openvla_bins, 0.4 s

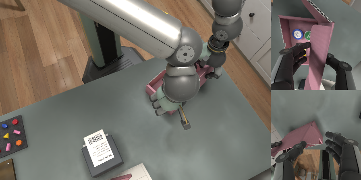R 113 35 647, 8 21 97, -92 38 -1, 50, tips 0 -35 145, 23 33 146, 0 33 147, -23 33 146. L 252 -67 752, 2 44 90, 70 64 -33, 38, tips 0 21 144, 23 -21 146, 0 -34 146, -23 -31 146. Base. Camera 835, 0 -42 -91

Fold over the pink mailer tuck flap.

128 128 128 128 128 128 101 128 128 128 128 128 128 128 128 128 128 128 128 125 124 126 128 128 128 85 128 132 129 128 124 129 128 126 128 128 126 129 128 128 128
